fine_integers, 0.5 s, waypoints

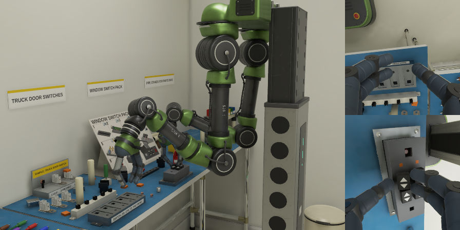R 377 -20 61, -31 0 -95, -95 -1 31, 22, tips 0 -21 145, 12 19 146, -12 18 146. L 277 495 151, 0 0 -100, 21 98 0, 26, tips 0 22 146, 12 -21 147, -12 -21 146. Base. Camera -397 1456 545, 46 -87 -16, -88 -47 -1
37748,-1956,6122,20589,-20466,-3302,2208,0,-2054,14468,1152,1899,14580,-1151,1828,14607,27666,49495,15073,3259,31217,-42,2590,0,2189,14553,1152,-2121,14656,-1152,-2101,14640,0,0,0

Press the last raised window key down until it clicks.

35489,-1997,8546,20848,-20747,-2754,2762,0,-2202,14517,1152,2238,14664,-1151,2167,14691,27679,49500,15057,3260,31217,-56,2636,0,2211,14559,1152,-2153,14665,-1152,-2132,14649,-2,0,-1
